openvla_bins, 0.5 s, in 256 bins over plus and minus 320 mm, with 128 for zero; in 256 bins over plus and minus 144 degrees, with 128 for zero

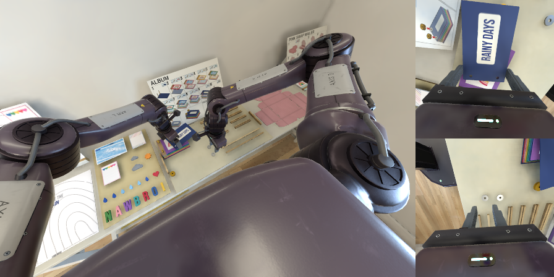R 32 40 681, 0 53 85, -50 -74 45, 35. L -184 8 742, 9 45 89, 71 60 -37, 99. Base. Head -31 58. Camera 700, 0 -53 -85

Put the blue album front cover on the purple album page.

128 128 128 128 128 128 80 121 126 117 128 132 136 203 128 128 128 128 128
